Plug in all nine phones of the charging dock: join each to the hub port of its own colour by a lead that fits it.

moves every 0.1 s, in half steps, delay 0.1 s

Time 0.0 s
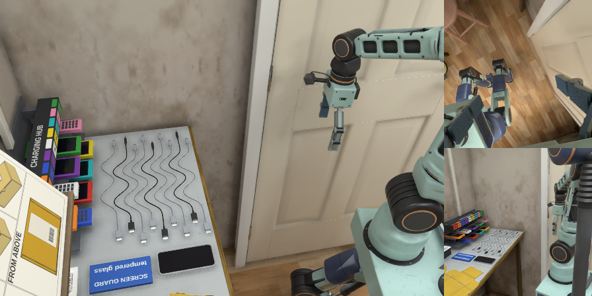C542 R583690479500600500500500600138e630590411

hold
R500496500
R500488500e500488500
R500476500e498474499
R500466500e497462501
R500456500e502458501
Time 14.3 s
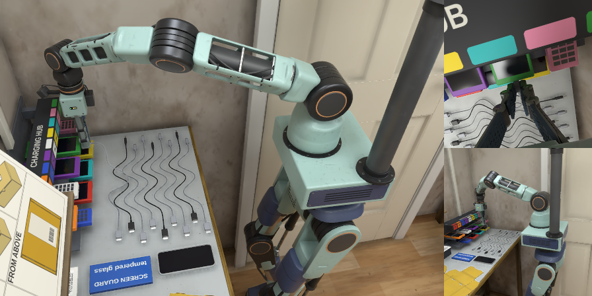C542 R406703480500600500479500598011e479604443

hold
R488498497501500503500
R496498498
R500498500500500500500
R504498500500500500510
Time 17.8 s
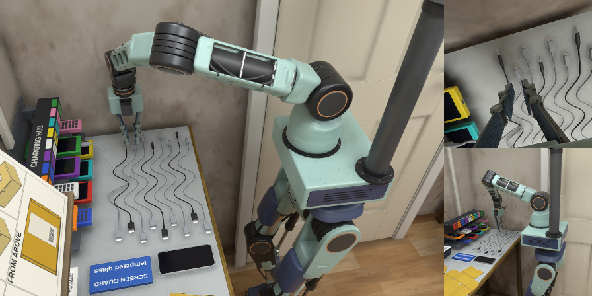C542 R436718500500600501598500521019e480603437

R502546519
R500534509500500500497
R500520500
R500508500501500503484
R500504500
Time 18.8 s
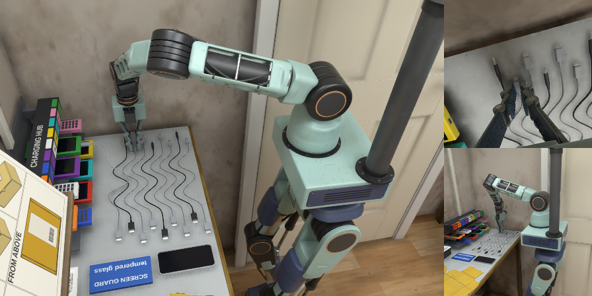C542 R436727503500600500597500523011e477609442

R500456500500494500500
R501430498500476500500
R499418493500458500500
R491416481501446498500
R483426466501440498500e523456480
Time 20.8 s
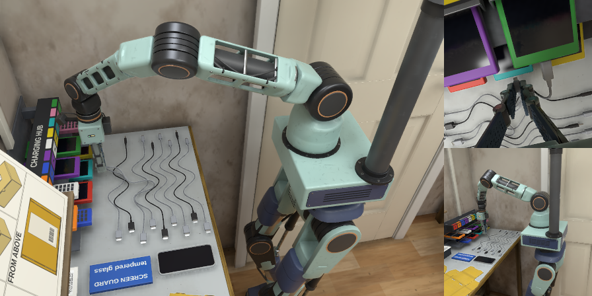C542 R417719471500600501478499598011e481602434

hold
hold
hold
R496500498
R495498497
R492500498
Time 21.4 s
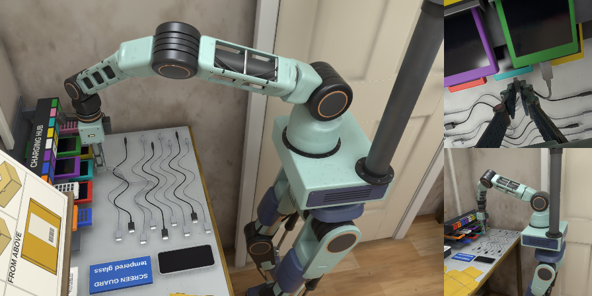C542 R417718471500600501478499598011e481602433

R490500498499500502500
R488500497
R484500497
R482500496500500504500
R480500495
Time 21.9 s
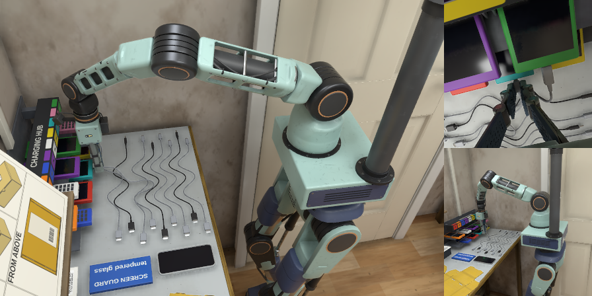C542 R415718470500600500478500598011e480604434

R480500495
R478500494
hold
R478500494499500506500
hold
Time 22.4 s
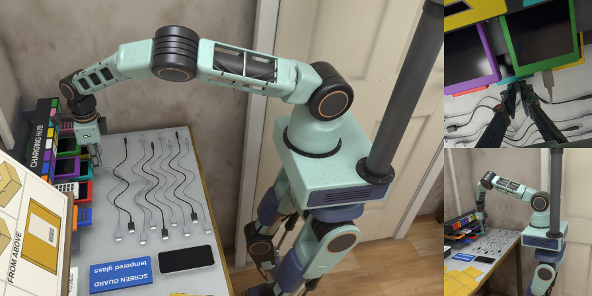C542 R414718470500600501478499598011e480605434

hold
R485500495500500504500
R493500497499500502500
R498500499
R503500499499500502510
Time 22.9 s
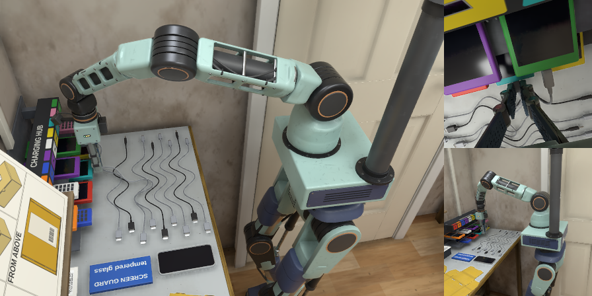C542 R414718470500600500478500598011e480604434

R504500500500500500509
hold
hold
hold
R500486500
R500464500
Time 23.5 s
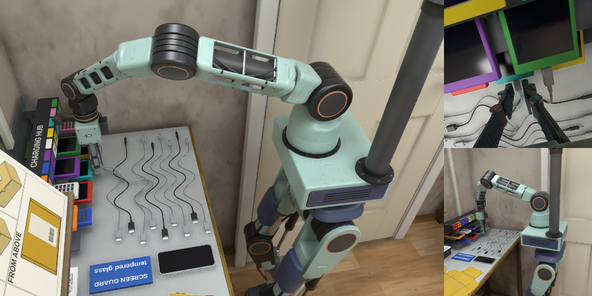C542 R415718470500600500478500598020e481603434

R503442499
R504432500e518464489
R504430497500498500500
R509434491500492500527
R525456474499474502500
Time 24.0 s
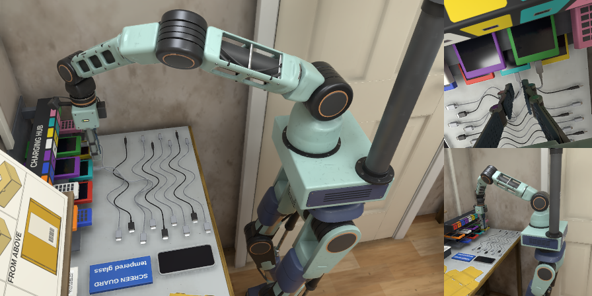C542 R415703470499600500478500598020e485595433

R542488451498454504500
R555510435498442504500
R555520433498438504500
R555522433498438504500e535462487
R557524434496436503500e532466493
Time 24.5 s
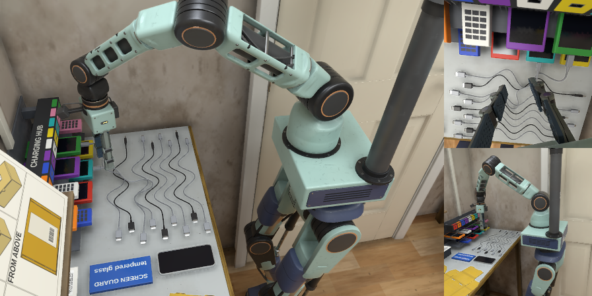C542 R427700457496600498441499580047e495581429

R555524435495438502500e526472501
R555524435495438502500e522476506
R555524433495436502500e518478508
R553524434495436502500e512484508
R552524436494440499500e507490508
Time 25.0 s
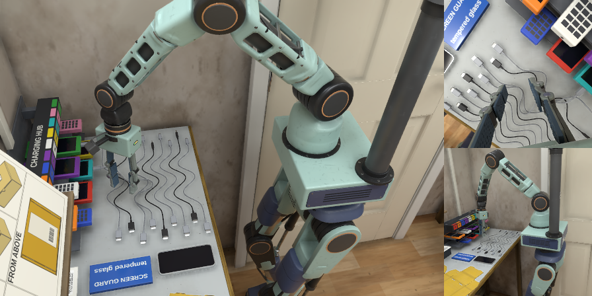C542 R442707440496600492406499533047e502573429

R548522439494444499500e504494506
R542520449494452499500e501498503
R530514463496464500500e499500502
R517508477498478499500e499500502
R506502492e499500502
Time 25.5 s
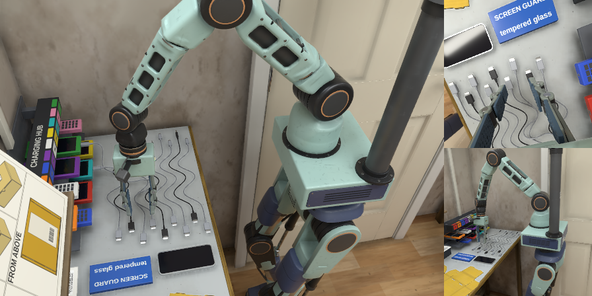C542 R455713425501599487401499485047e503571430

Re499502502
hold
R500500500498500499477
R499508493500502500500
R499524482500506500500
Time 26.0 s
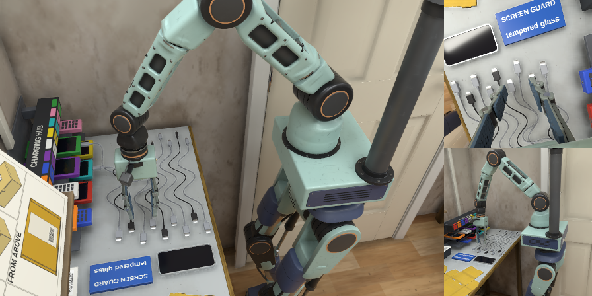C542 R455713424502599487402500481047e503571430

R501540470500508500500
R499550464500510500500
R500548471500508500500
R500542485500504500497
R500526496
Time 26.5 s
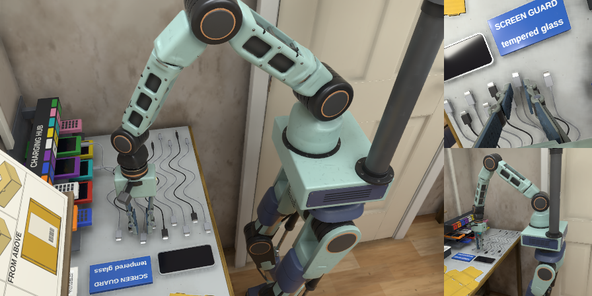C542 R455723417502599487401500488024e498578426

R500512500499500502478
hold
hold
R500502500
hold
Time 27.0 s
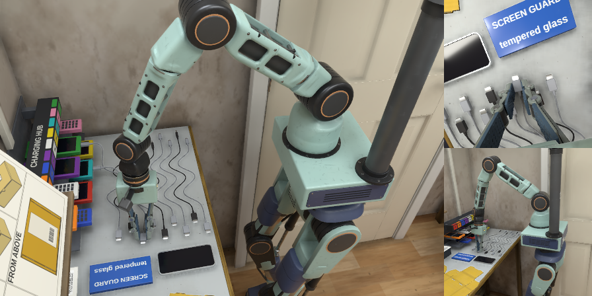C542 R455727417501599487401499489017e496580426

hold
R499480502500502500500e512488492
R493456510500506500500
R471444535500524500500
R448448564501540498500
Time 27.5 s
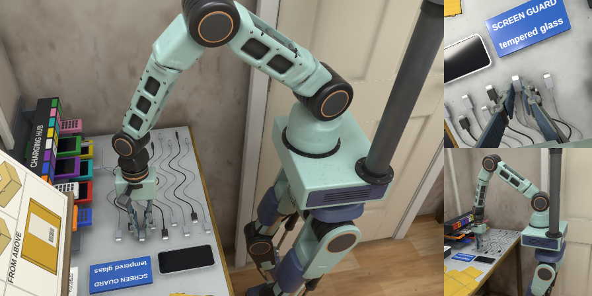C542 R454721418500599486400499493016e500576426

R433452582499550497500
R430452584500554500500
R430450584502556501500e495502511
R427448585502558501500e490508507
R428452583500556500500e486512511
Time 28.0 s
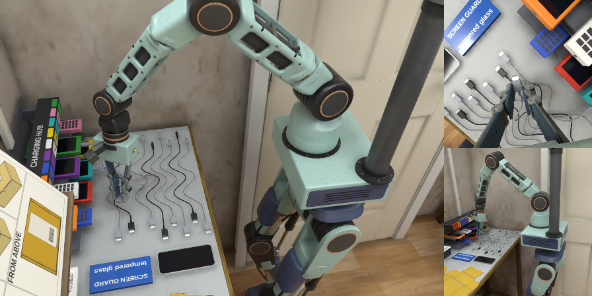C542 R438708437495599487407500536016e499575431

R427452585499556502500e481518513
R428452583501556503500
R428450583502556501500
R428452583500556500500
R428452583500556500500
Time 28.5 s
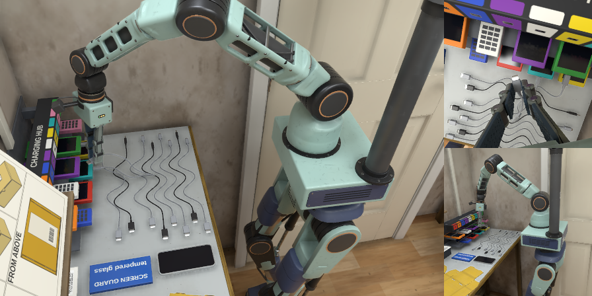C542 R418694460489599492438500578016e493580434

R432456579501552503500
R440462567501544503500
R450480541501530503500
R460498519500516500500
R479506503
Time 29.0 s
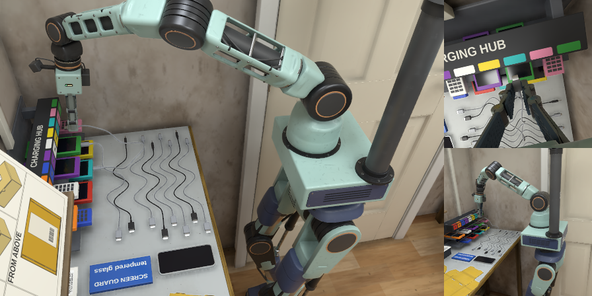C542 R400684478487599497476500597016e485591443

R491502500
R498498499501500503500
hold
hold
hold
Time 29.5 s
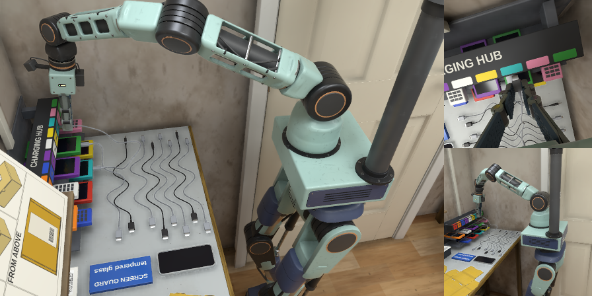C542 R397684478486599498478499598016e484593444

R498500499
R495500497
R490502498
R490502498
R490500498499500502500
R486500498
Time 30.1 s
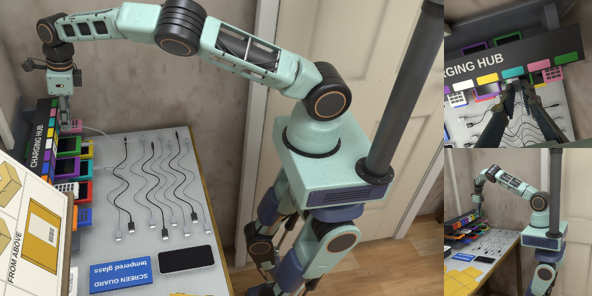C542 R396685478486599498478499598016e483595444

R484500497
R480500495500500504500
R478502494
R477500494
R478500494
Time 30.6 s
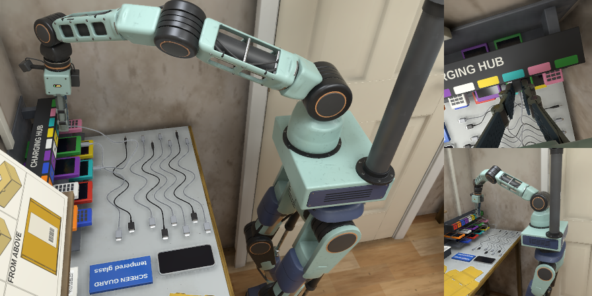C542 R395685477486599498478499598016e482597445

hold
hold
R488500497
R496500498499500502500
R500500500e502498492
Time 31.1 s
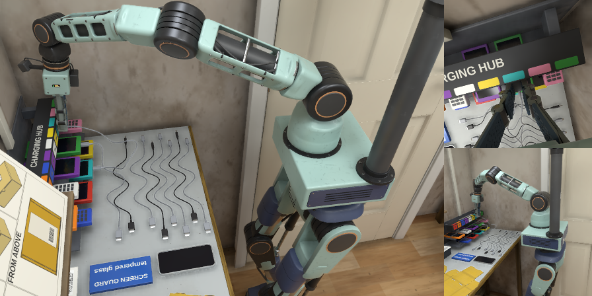C542 R394685477486599498479499598016e482597445

R504500500500498500510
R504500500500500500509
R504500500500500500500
R500500500
R500498500
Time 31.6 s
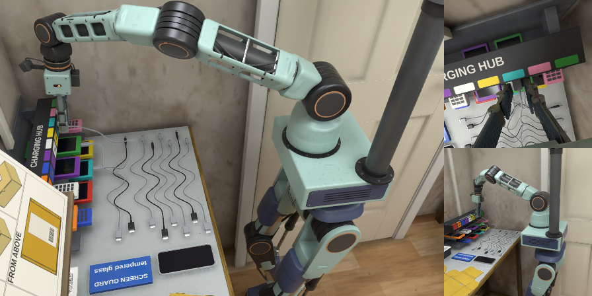C542 R395685477486599497479500598025e482596444

R504482502500502500500
R512466508500508500500
R531474523501524498500
R549492541500542496503
R559504549500552496500
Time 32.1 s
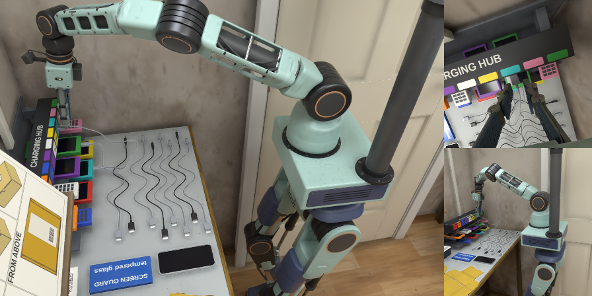C542 R398680480486599499487499599025e484592443

R563506554501556494500
R566508553499558493500
R561510553498558495500e503496493
R555520548498558495500
R548532540498556495500
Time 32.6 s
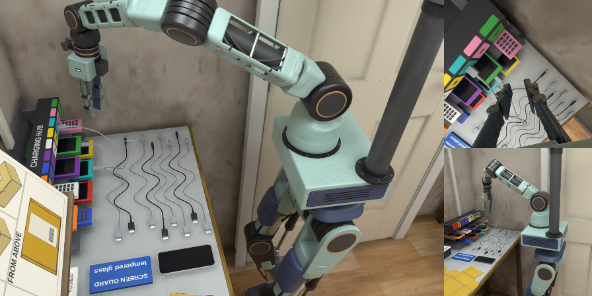C542 R415682494491600503538500592028e487587441

R536550532498556495500
R527564523496556494500
R520576518495558496500
R516580514497558496500e474554503
R512578512496552498500e476554504
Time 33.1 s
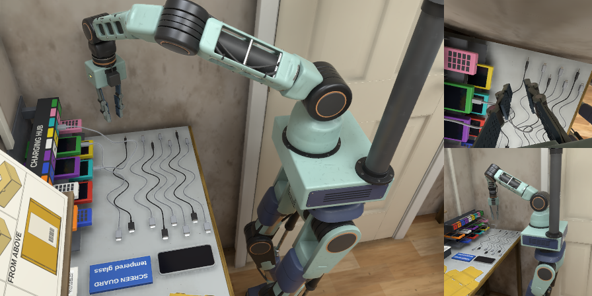C542 R424696502498600503580500560028e483595443

R511572510496548498500
R509556509498538499500
R506538505498526499500
R504518502499514502500
hold
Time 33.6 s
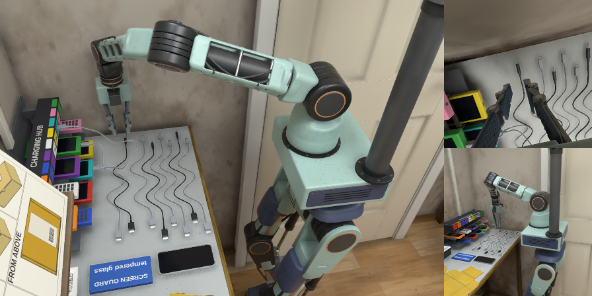C542 R426712505500600501597500524028e478606444

R500498500500500500500
hold
hold
R500514509500500500488
R501532518
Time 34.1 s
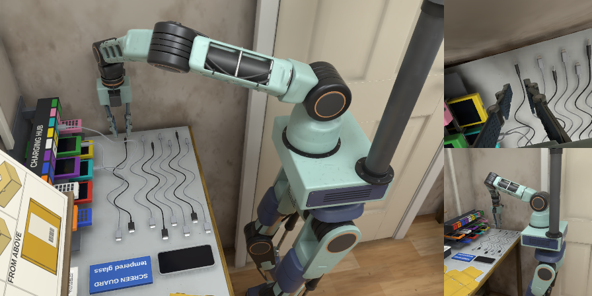C542 R427713505500600501598500522028e478606445

R501548527
R501552527
R501546518
R499534506500500500497
R500520500
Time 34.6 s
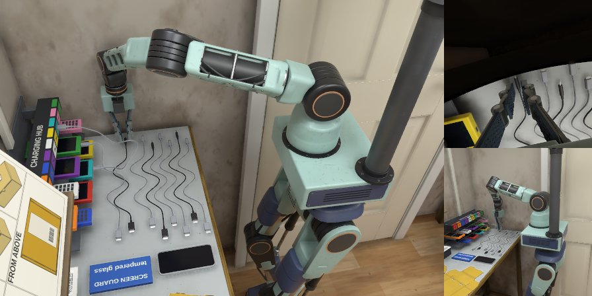C542 R427724511500600500598500522016e476614451

R500508500501500503487
Re499504493
hold
hold
hold
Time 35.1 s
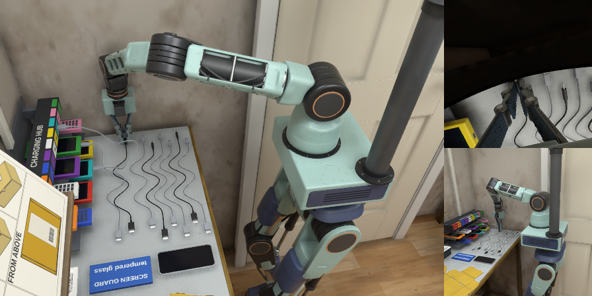C542 R427727511499600501598500522008e475616451

hold
R500482500501498498500
R500460500501492498500
R499442497500474500500
R501442498500456500500
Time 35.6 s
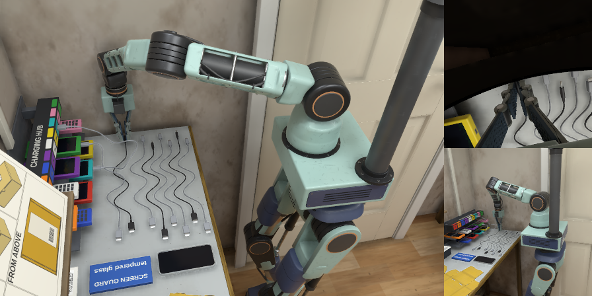C542 R426723511500600501597500524008e476613450

R496446500500444500500
R492454498498442499500
R485458495498442499500e506480505
R476462491500440500500
R468468487501440498500
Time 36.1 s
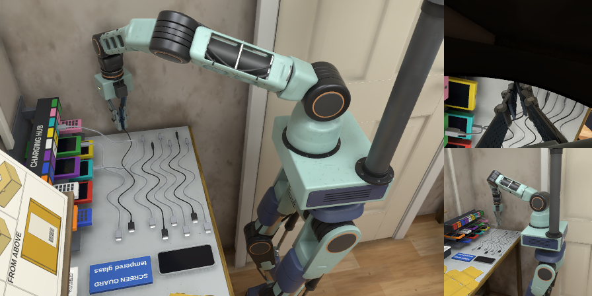C542 R425709510499600500574500567008e479604451

R464472488500440500500
R459474488500440500500
R458476485500440500500
R460480486500440500500
R462484487499440502500
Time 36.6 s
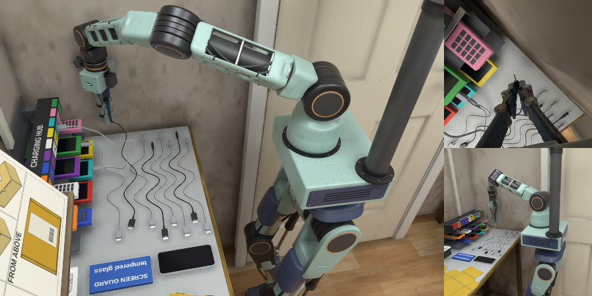C542 R415701507500600501526499596008e479603454

R469496490499446502500e495516511
R477510494500454500500
R477520494500468500500
R476520495499484502500
R486514498
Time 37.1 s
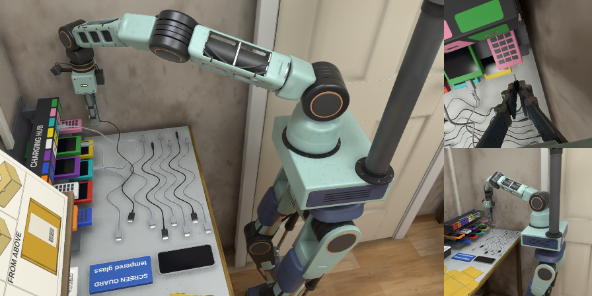C542 R407701504500600501481499598008e478607458

hold
R501498498500500500500
hold
R500500500
hold
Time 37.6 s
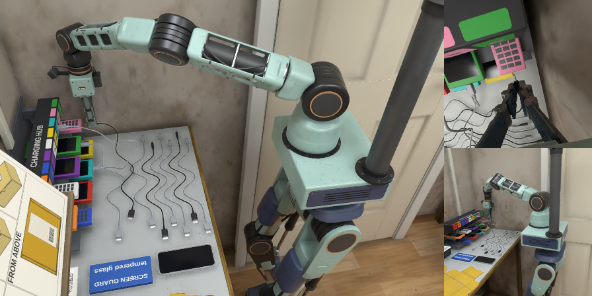C542 R405703503500600500479500598008e477609459

hold
hold
R496500500
R491500500
R491500500
R490500498
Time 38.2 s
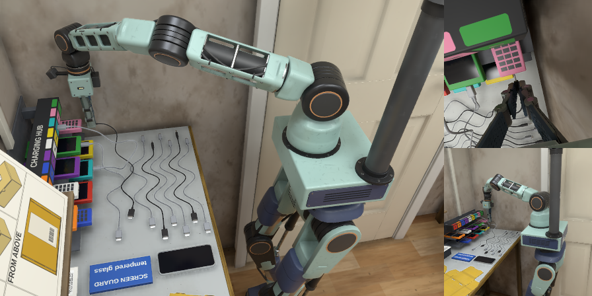C542 R404703503500600500479500598008e477611460

R490500498
R487500499
R484500497501498503500
R481500498500498504500
R481500498
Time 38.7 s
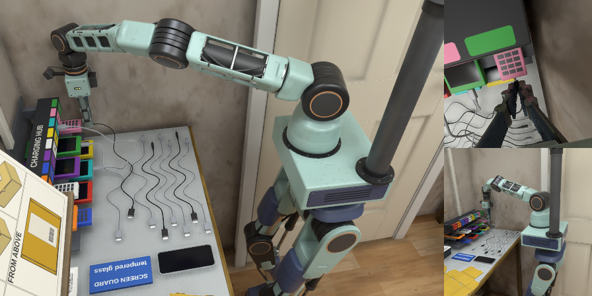C542 R402703503500600501478499597008e476613461

R479500497
R476500495500502504500
R474500494
R474500494
hold
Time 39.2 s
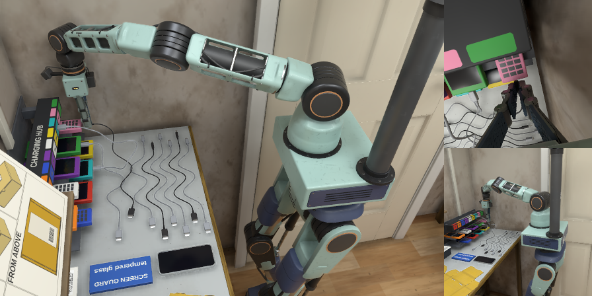C542 R401703502501600500478500598008e476616463

hold
hold
R489500499500500504500
R496500500501500503500
R500500500
R504500502500500500510
